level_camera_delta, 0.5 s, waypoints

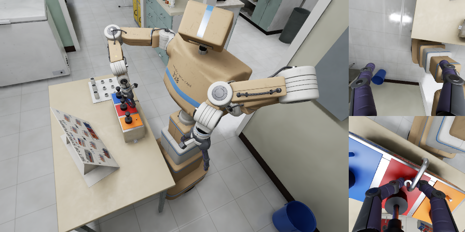R -196 940 828, 11 99 2, 75 -7 -65, 8, tips 0 -11 144, 0 13 146. L 143 651 344, 0 100 0, -57 0 82, 126, tips 0 74 146, 0 -74 147. Base. Camera 1093, 8 78 63, 100 -10 0

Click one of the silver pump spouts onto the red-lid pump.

R500500499500500500520t500488502i500510500 L501500501t500500500 B500500500
